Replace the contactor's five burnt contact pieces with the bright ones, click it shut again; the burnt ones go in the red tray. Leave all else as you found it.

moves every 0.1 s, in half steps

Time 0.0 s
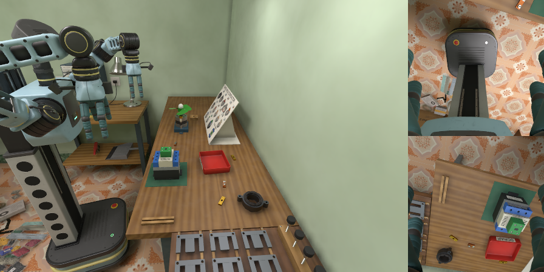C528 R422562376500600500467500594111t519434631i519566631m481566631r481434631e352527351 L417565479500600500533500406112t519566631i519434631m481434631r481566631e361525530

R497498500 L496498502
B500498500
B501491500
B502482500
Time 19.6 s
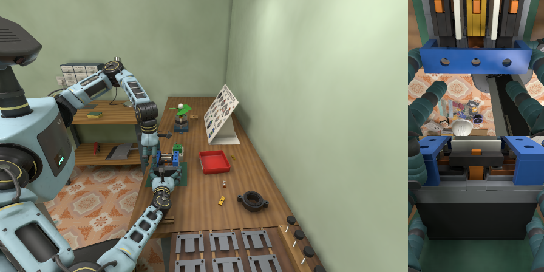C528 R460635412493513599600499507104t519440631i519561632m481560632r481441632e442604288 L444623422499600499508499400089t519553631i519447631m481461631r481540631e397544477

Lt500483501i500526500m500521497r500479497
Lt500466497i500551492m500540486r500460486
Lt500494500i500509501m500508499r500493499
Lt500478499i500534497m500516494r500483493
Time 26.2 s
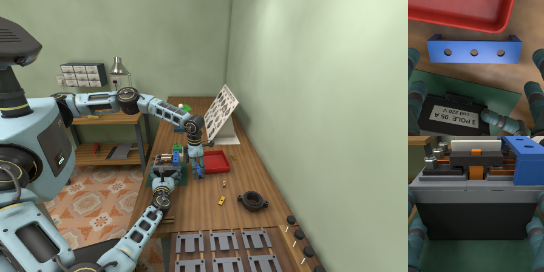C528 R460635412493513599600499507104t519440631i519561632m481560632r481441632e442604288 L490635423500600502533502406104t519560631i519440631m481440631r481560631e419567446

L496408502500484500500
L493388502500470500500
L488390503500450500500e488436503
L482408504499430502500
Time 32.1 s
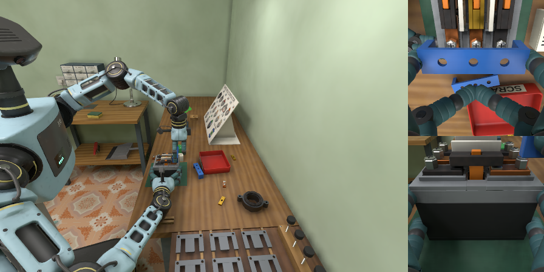C528 R460635412493513599600499507104t519440631i519561632m481560632r481441632e442604288 L474618424500600500493500600082t519547631i519449631m481495623r481505623e409542458

L499468502
L499472504
L500478503
hold
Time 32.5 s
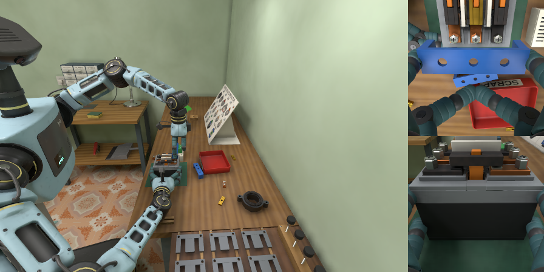C528 R460635412493513599600499507104t519440631i519561632m481560632r481441632e442604288 L474612424500600500493500600082t519547631i519449631m481495623r481505623e408541458

hold
hold
hold
R497512500 L499488504
R497506500 L502478511
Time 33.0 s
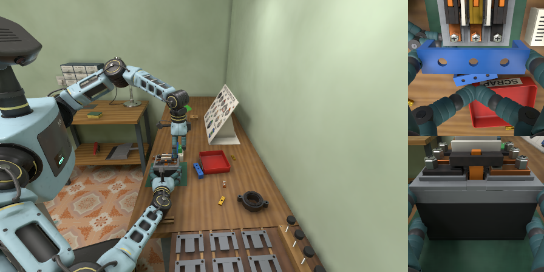C528 R460635412493513599600499507104t519441631i519561632m481560632r481441632e442604288 L474612424500600500493500600082t519547631i519449631m481495623r481505623e407540458

R497502500 L507478528
R497498500 L512492547
L520522573499500502500
L527552596
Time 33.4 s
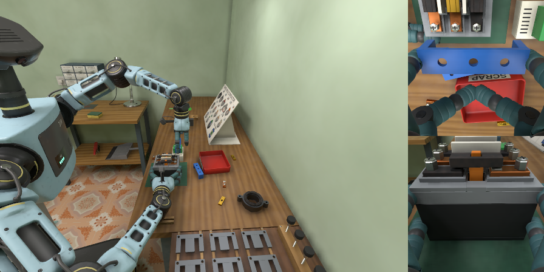C528 R460635412493514599600499507104t519440631i519561632m481560632r481441632e442604288 L477611432500600499493500600082t519547631i519449631m481495623r481505623e407541460

L536578615
L540592626e521586529
L538600622502498501500
L531602611502498501500
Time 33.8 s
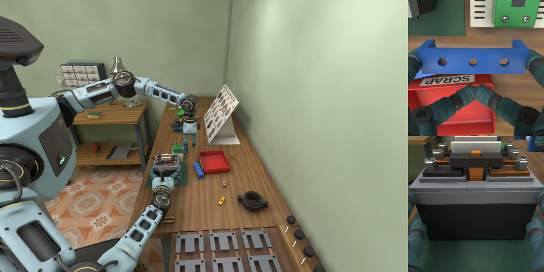C528 R460635412493514599600499507104t519440631i519561632m481560632r481441632e442604288 L484626453498600499492501600082t519547631i519449631m481495623r481505623e410553465

L521594579
L512580547
L504554521
L501534506
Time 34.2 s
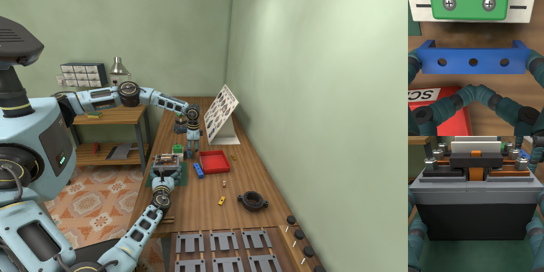C528 R460635412493514599600499507104t519440631i519561632m481560632r481441632e442604288 L486639461498600499492501600082t519547631i519449631m481495623r481505623e413564464

L498520499
L498516499
L498514499
L497512500
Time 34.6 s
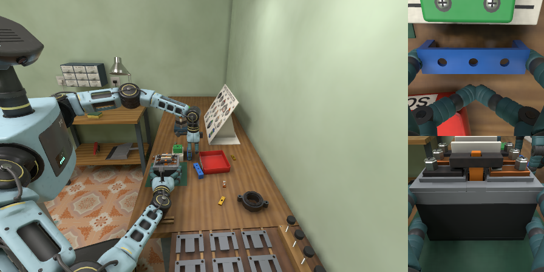C528 R459635412493514599600499507104t519440631i519561632m481560632r481441632e442604288 L486641461498600500492500600082t519547631i519449631m481495623r481505623e413566463

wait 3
Rt500534502i500446499m500447498r500553498 Lt500464493i500555486m500518488r500482488
Rt500511502i500482503m500482503r500518503 Lt500487500i500520500m500506497r500494497
Rt500499500i500501500m500501500r500499500 Lt500501500i500499500m500499500r500501500
Rt500497500i500503500m500503500r500497500 Lt500503500i500497500m500497500r500503500
